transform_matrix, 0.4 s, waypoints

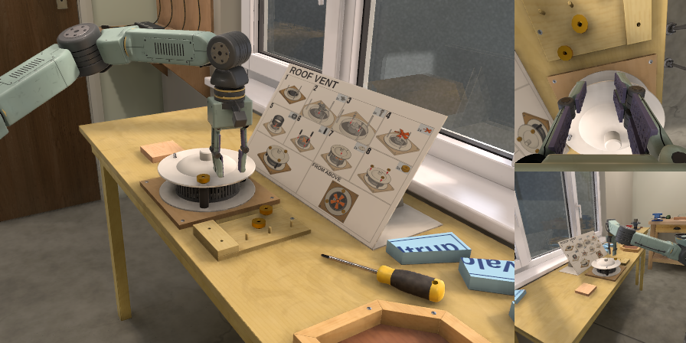R 747 -144 122, 0 0 -100, -98 21 0, 39. Base. Camera 264 -1075 568, 47 79 -40, 86 -50 1
matrix: -0.209 -0.978 -0.002 0.747 -0.978 0.209 0.002 -0.144 -0.002 0.003 -1.000 0.122; gripper: 0.039
base: 0.000 0.000 0.000

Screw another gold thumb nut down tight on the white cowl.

matrix: 0.570 -0.821 0.001 0.781 -0.821 -0.570 0.002 -0.170 -0.001 -0.002 -1.000 0.103
